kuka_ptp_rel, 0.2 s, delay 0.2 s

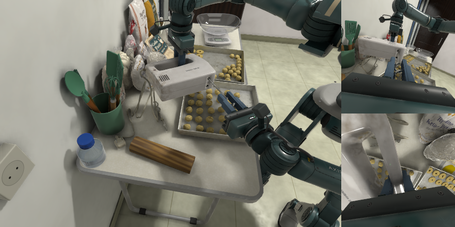R joints 79 101 -76 104 93 -93 25, 314 -538 915, 1 1 -100, -36 -93 -1, 23. L joints 51 -11 -64 65 -58 49 -78, 363 -304 943, -36 -93 0, -93 36 1, 18. Torso joints 318. Camera 771 -107 1323, -48 -49 -73, -73 69 1

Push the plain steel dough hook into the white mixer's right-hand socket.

R: GRIP(0.0)
L: PTP_REL {A1 0.25, A2 -0.18, A3 0.16, A4 -0.39, A5 0.09, A6 0.20, A7 -0.02}
L: GRIP(0.1)
